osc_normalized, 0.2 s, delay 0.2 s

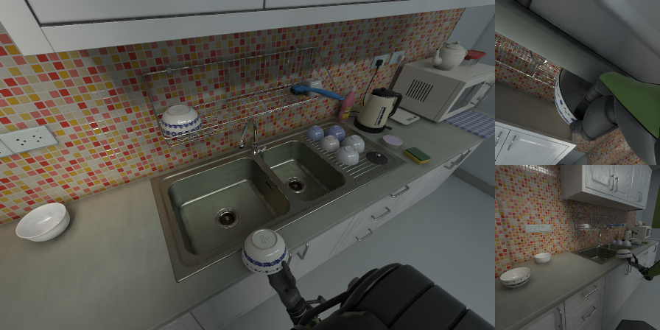R 295 -256 53, 27 1 96, 94 20 -26, 0, tips 15 41 124, 19 53 124, 3 53 124, -13 56 121. Base. Head -29 43. Camera 123 -40 702, 64 -35 -68, -48 -88 0

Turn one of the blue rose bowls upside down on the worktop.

[0.002, -0.003, -0.040, -0.004, 0.068, -0.010, 1.00, 0.000, 0.000, 0.000, 0.000, 0.000, 0.000, 0.000, 0.000, 0.000, 0.000, 0.000, 0.000, 0.000, 0.000, 0.000, 0.000, 0.000]
